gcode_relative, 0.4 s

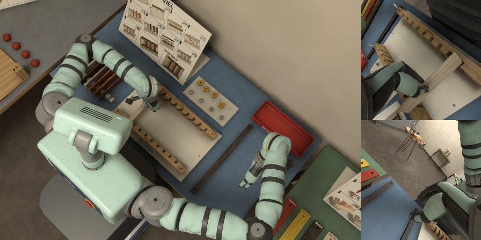R 363 -401 1048, 0 1 -100, -100 0 0, 35, tips 13 15 104, 18 63 105, 3 63 106. L 357 106 915, 4 54 -84, -9 84 54, 0, tips 13 -31 104, 13 -47 106, 5 -37 55. Base. Camera 6 -306 2305, 27 18 -95, 67 -74 5

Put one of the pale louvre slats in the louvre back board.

T1 G91 G1 X0.0 Y0.0 Z0.0 A0.0 B0.0 C0.0 S35.5
T2 G91 G1 X0.0 Y-1.4 Z-7.2 A0.6 B-2.0 C-0.1 S0.0
